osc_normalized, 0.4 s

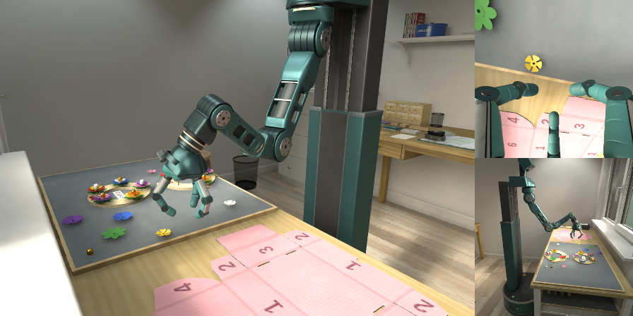R 554 85 74, -1 1 -100, -95 33 1, 55, tips 0 -36 142, 31 18 142, -31 18 142. Base. Camera 892 741 416, -57 -77 -28, -81 59 0

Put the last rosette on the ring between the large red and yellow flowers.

[0.476, -0.358, -0.073, 0.000, 0.003, -0.193, 0.25, 0.000, 0.000, 0.000, 0.000, 0.000, 0.000, 0.000, 0.000, 0.000, 0.000, 0.000, 0.000]
